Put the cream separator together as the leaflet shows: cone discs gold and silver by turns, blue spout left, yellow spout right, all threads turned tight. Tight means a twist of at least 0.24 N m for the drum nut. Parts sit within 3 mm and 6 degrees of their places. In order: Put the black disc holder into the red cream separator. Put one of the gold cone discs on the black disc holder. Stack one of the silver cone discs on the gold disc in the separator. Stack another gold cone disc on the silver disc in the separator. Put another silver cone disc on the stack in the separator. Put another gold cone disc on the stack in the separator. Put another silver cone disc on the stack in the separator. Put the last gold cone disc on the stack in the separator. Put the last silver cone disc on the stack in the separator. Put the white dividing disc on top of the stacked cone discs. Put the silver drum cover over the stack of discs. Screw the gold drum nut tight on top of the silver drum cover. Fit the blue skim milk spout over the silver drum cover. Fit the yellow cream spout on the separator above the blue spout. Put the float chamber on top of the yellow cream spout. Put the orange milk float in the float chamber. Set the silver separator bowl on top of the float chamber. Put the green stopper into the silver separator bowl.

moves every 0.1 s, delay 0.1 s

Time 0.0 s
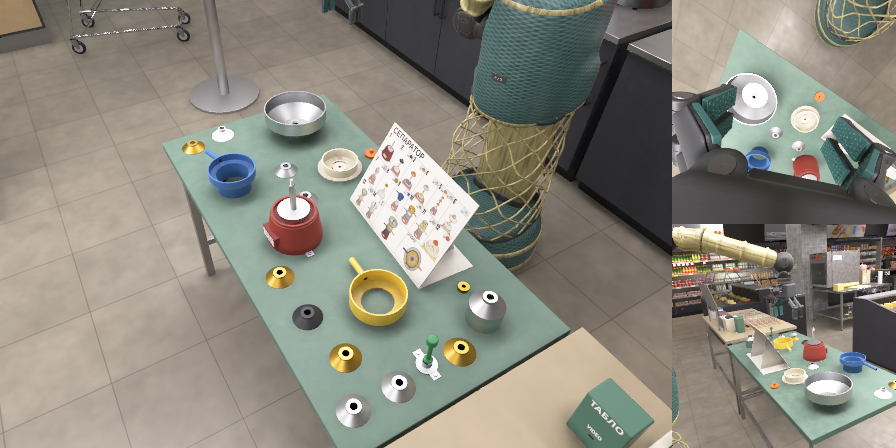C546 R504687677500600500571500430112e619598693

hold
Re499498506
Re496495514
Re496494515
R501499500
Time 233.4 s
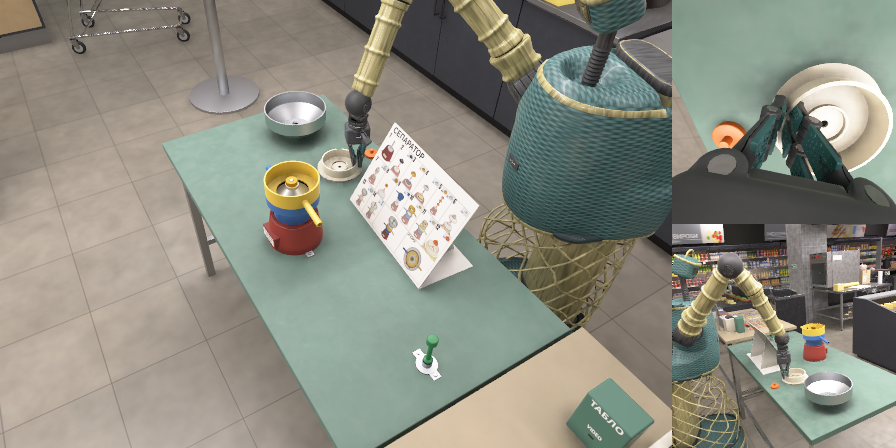C546 R519789617500600500401500486008e566629655

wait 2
R501498499
R501490499
R500479499e515490509
R499465498e523485515
R499454496e529481517
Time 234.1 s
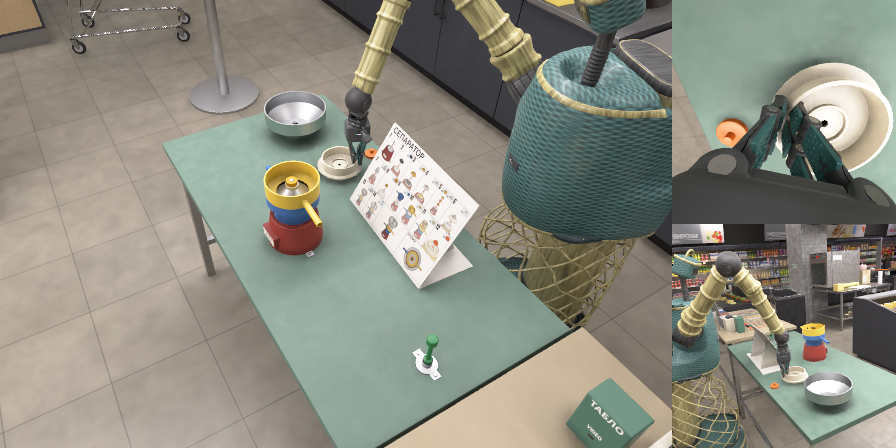C546 R519784616500600500401500486008e572625659

R497449493e531480515
R496449490e529482510
R494450485e525485506
R492451481e520487501
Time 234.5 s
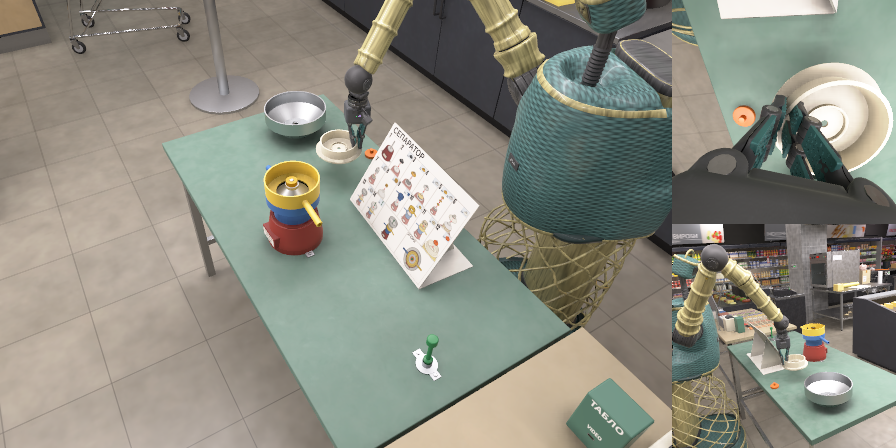C546 R517762613500600500401500486008e584617664

R489454476e514488495
R487457471e508490490
R486462466e502492485
R484467463e497494480
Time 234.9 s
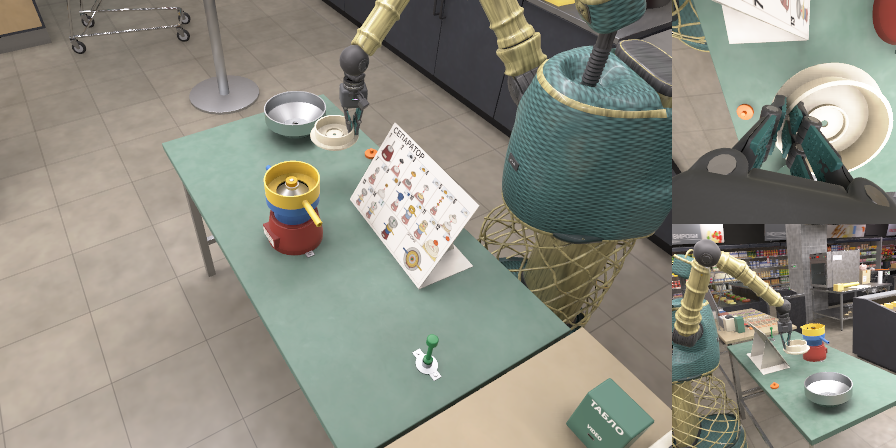C546 R513743602500600500401500486008e589612659

R482472460e492496476
R481476457e489498473
R481480455e487500470
R481483454e485502468
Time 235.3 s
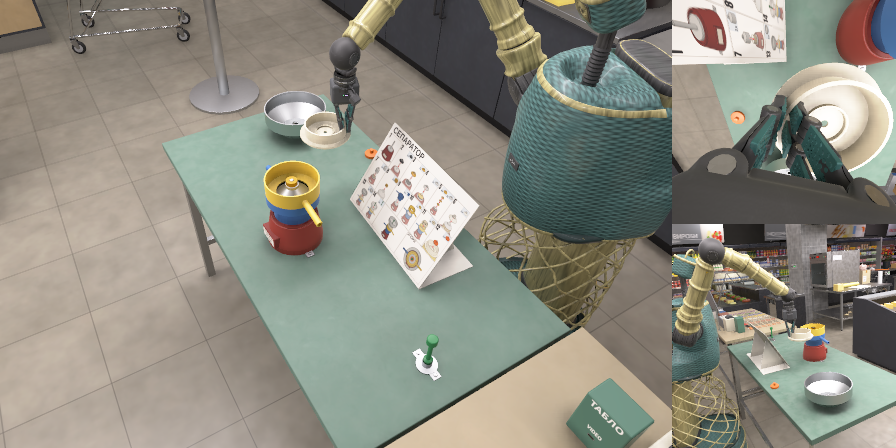C546 R505731584501600500401501486008e584611647

R480486453e484503467
R480488453e483505465
R479488452e484506465
R480488453e484508465
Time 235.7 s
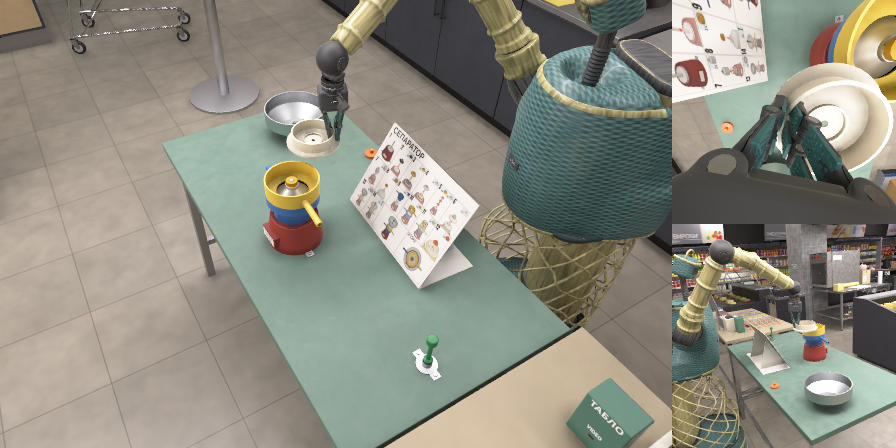C546 R497725564501600501401501486008e577614632

R480489453e484509465
R480492453e484511464
R481502457e483514465
R484513463e483516469
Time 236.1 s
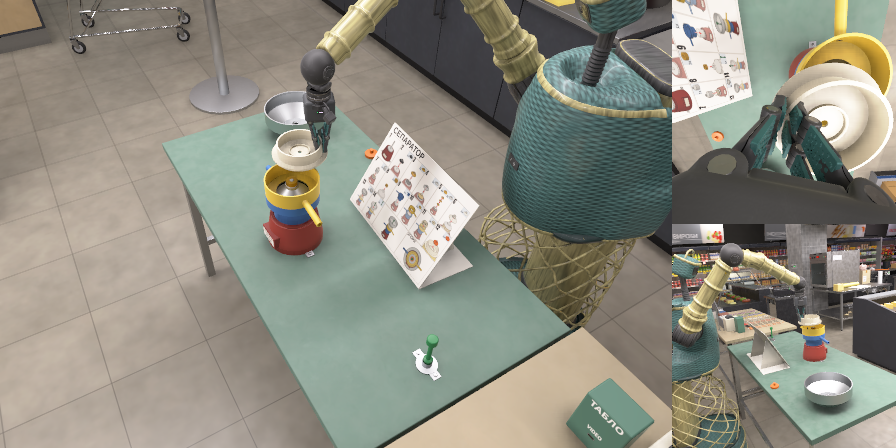C546 R488721543501600500401501486008e570619616

R491518478e487513481
R497517492e493508492
R500511500e497503499
R500505500e499501500
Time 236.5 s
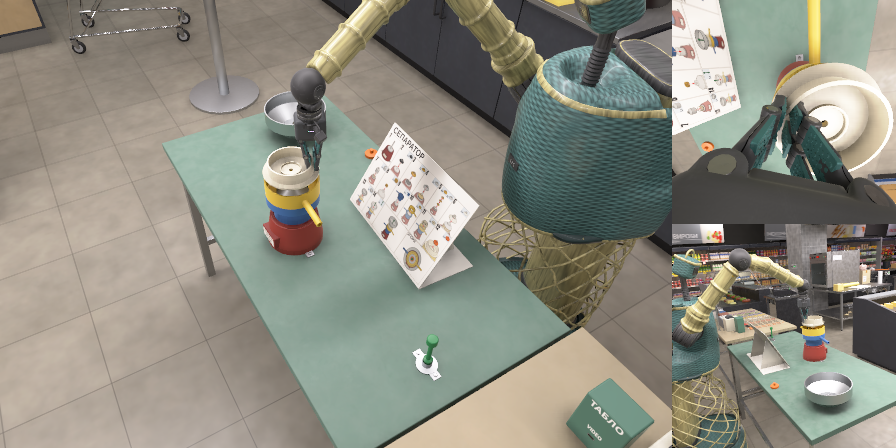C546 R485728535501600500401501486008e566623610

hold
hold
hold
hold
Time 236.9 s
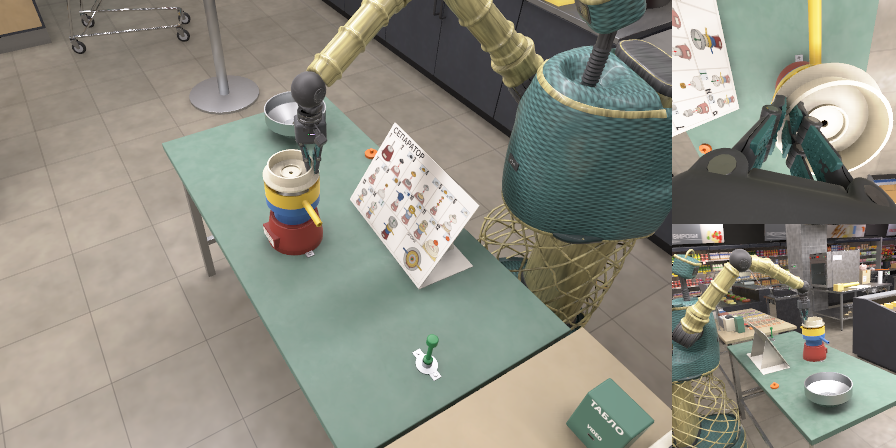C546 R485729535500600500401500486008e565623610

hold
R500504501500500501500
R501509502
R501510501
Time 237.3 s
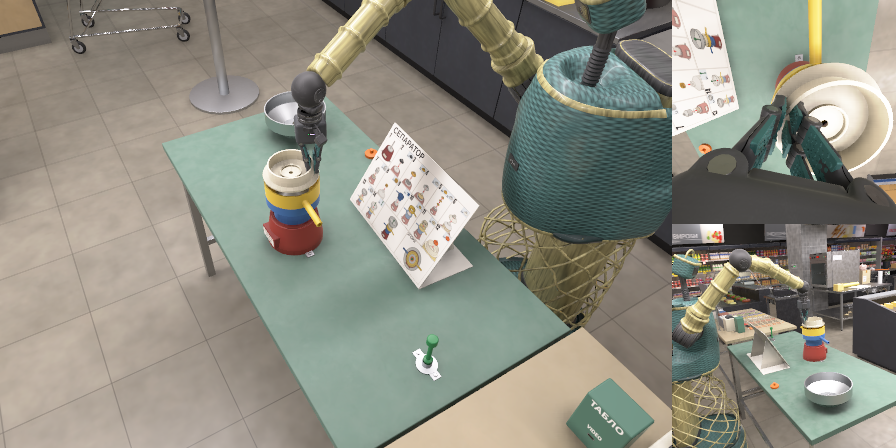C546 R485730535500600500401500486008e565623610

R500509500
R500506500
R500504500
hold
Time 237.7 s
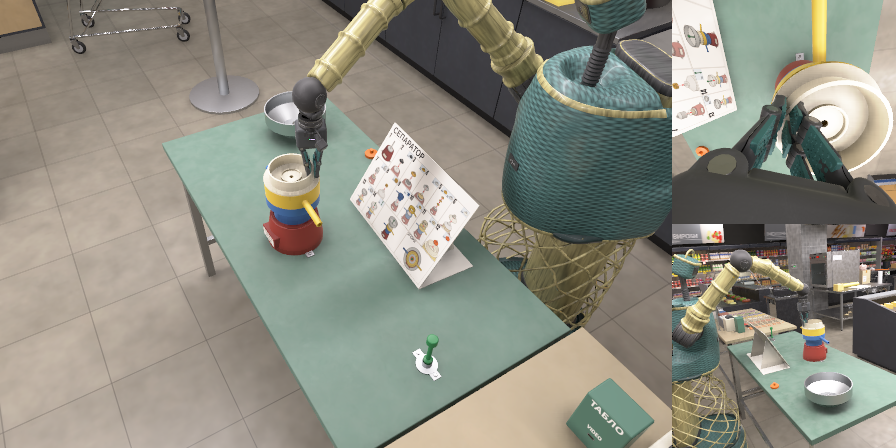C546 R485734536500600500401500486008e564624609

hold
R500500500
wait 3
R500500500500500500514
hold
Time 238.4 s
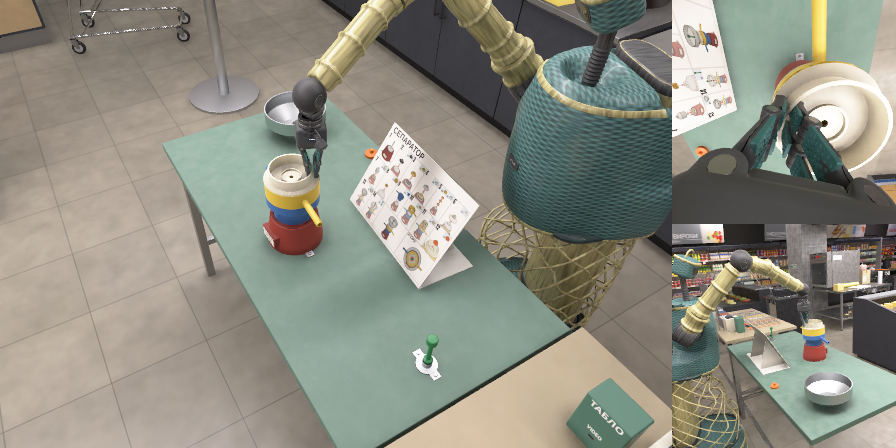C546 R485734536500600500401500486008e564624609

hold
hold
R501496499
R501488500
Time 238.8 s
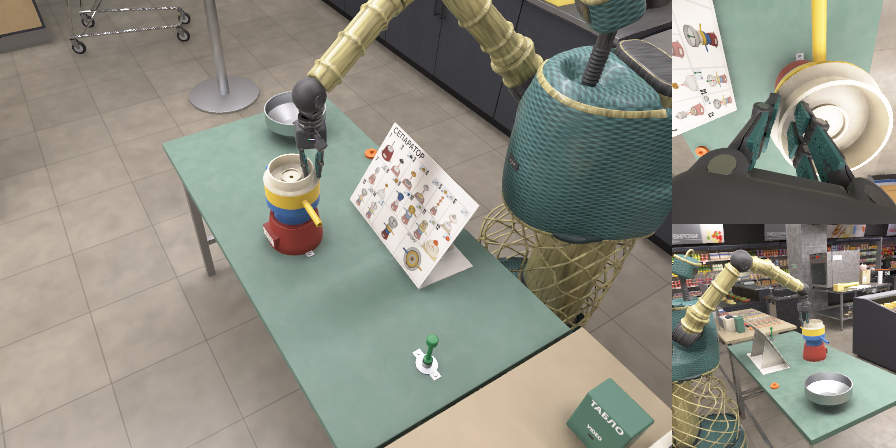C546 R485734536500600500401500486022e565624609

R502479503
R507469512
R512470523e517483524
R518486535e517485533
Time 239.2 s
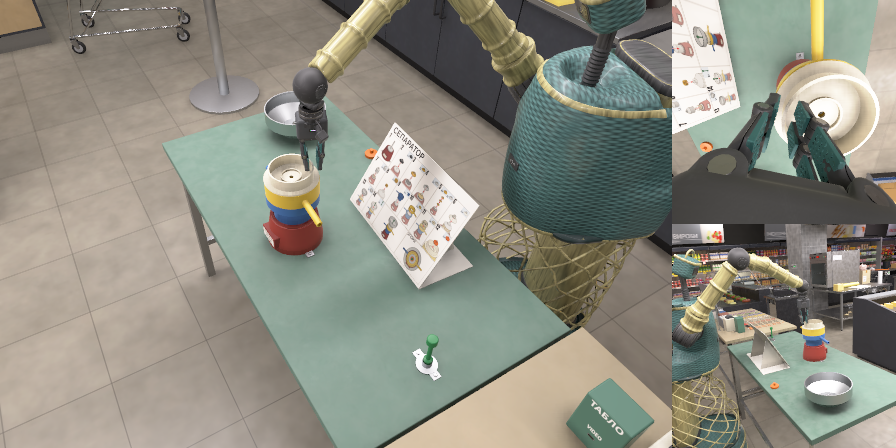C546 R487724539499600500401499486022e570618615

R521504543e516487536
R522515544e514490534
R522519542500500500514e512493532
R522522542e511495530
